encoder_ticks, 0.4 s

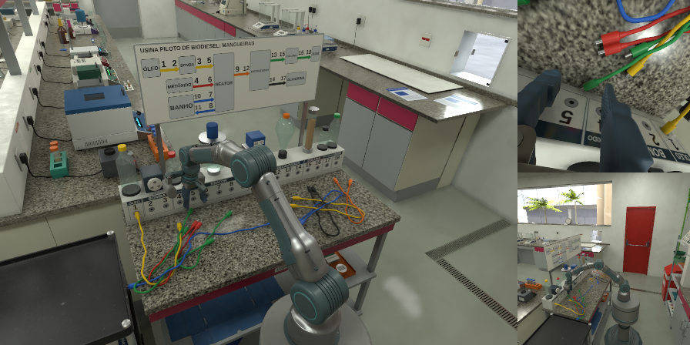R joints -22 42 74 6 58 2, 656 275 71, 6 13 -99, -29 95 10, 65. Torso joints 97. Base. Camera -452 389 962, 78 -30 -55, -33 -94 4
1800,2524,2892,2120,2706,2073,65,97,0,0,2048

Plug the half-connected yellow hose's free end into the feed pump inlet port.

1791,2553,2905,2122,2643,2198,42,97,0,0,2048
